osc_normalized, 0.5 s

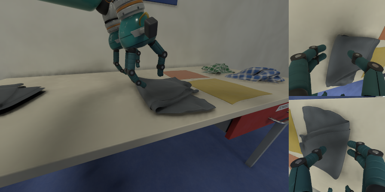R 476 -18 899, 16 -31 -94, -41 84 -34, 50, tips 0 -34 145, 12 33 147, -12 33 147. L 650 63 898, 16 -31 -94, 41 -84 35, 50, tips 0 34 145, 12 -33 147, -12 -33 147. Base. Head 0 26. Camera 191 0 973, 90 0 -44, 0 -100 0

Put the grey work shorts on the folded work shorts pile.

[0.000, 0.000, 0.000, 0.000, 0.000, 0.000, 0.21, 0.000, 0.000, 0.000, 0.000, 0.000, 0.000, 0.000, 0.000, 0.000, 0.000, 0.000, 0.000, 0.000, 0.000, 0.000, 0.20, 0.000, 0.000, 0.000, 0.000, 0.000, 0.000, 0.000, 0.000, 0.000, -0.002, 0.279, -0.139, 0.000, 0.000]
